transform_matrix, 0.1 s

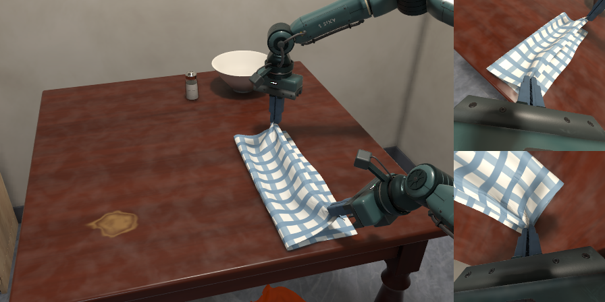R 437 -605 56, 1 2 -100, 72 -70 0, 3. L 440 -238 59, 39 -64 -67, -85 -52 0, 2. Camera 806 380 664, -20 -80 -56, -97 24 -1
right matrix: 0.696 0.718 0.014 0.437 0.718 -0.696 0.018 -0.605 0.022 -0.003 -1.000 0.056; gripper: 0.003
left matrix: 0.351 -0.854 0.385 0.440 -0.568 -0.521 -0.637 -0.238 0.744 0.004 -0.668 0.059; gripper: 0.002

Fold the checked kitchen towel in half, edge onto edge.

right matrix: 0.696 0.718 0.012 0.422 0.718 -0.696 0.017 -0.605 0.020 -0.004 -1.000 0.040; gripper: 0.004
left matrix: 0.351 -0.854 0.384 0.426 -0.570 -0.520 -0.636 -0.239 0.743 0.005 -0.669 0.042; gripper: 0.004
